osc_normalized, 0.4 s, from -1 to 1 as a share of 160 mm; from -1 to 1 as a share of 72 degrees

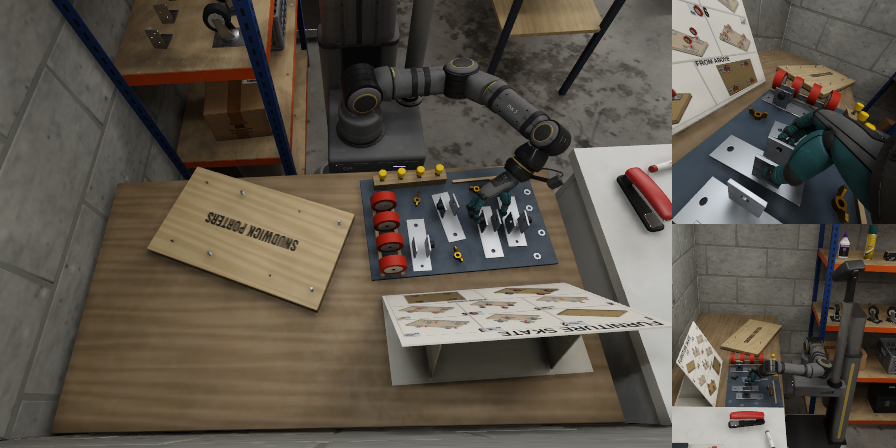R 427 290 51, 47 2 -88, 5 -100 1, 39, tips 13 13 104, 17 65 105, 3 65 105. Base. Camera 842 -33 890, -44 -4 -90, 1 100 -5

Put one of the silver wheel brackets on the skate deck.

[0.096, -0.358, 0.452, 0.001, -0.006, 0.104, 0.40, 0.000, 0.000, 0.000, 0.000, 0.000, 0.000, 0.000, 0.000, 0.000, 0.000, 0.000, 0.000]
